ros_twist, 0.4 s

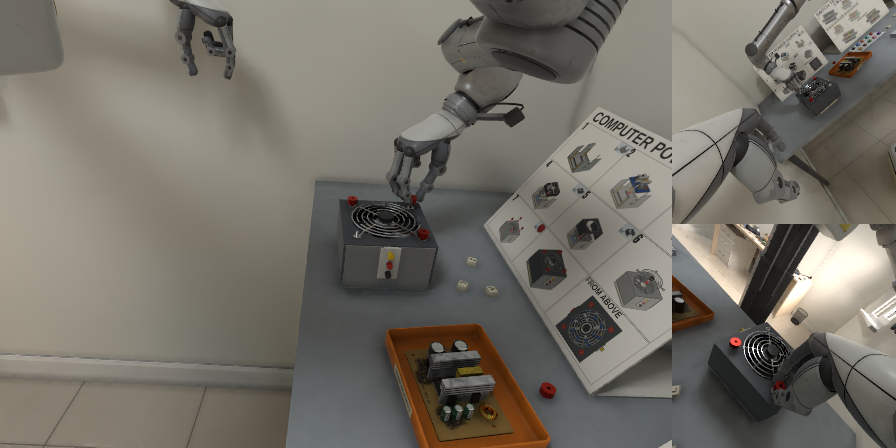R 622 -141 114, -4 2 -100, -84 54 5, 9, tips 17 38 134, 26 65 135, 7 63 135, -11 47 60. L 497 256 272, 0 0 -100, -56 83 0, 31, tips 13 -18 134, 16 -84 136, 7 -47 80, -11 -43 71. Base. Camera -1 -447 438, 69 52 -50, 63 -77 7

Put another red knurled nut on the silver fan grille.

right_twist: {linear: {x: -0.004, y: 0.001, z: -0.006}, angular: {x: 0.00, y: 0.00, z: 0.00}}
right_gripper: {position: 0.000}
right_thumb: {thumb_x: 0.000, thumb_y: 0.000, thumb_z: 0.000}
right_index: {index_x: 0.000, index_y: 0.000, index_z: 0.000}
right_middle: {middle_x: 0.000, middle_y: 0.000, middle_z: 0.000}
right_ring: {ring_x: 0.000, ring_y: 0.000, ring_z: 0.000}
left_twist: {linear: {x: 0.000, y: 0.000, z: 0.000}, angular: {x: 0.00, y: 0.00, z: 0.00}}
left_gripper: {position: 0.031}
left_thumb: {thumb_x: 0.000, thumb_y: 0.000, thumb_z: 0.000}
left_index: {index_x: 0.000, index_y: 0.000, index_z: 0.000}
left_middle: {middle_x: 0.000, middle_y: 0.000, middle_z: 0.000}
left_ring: {ring_x: 0.000, ring_y: 0.000, ring_z: 0.000}
cmd_vel: {linear: {x: 0.000, y: 0.000}, angular: {z: 0.000}}
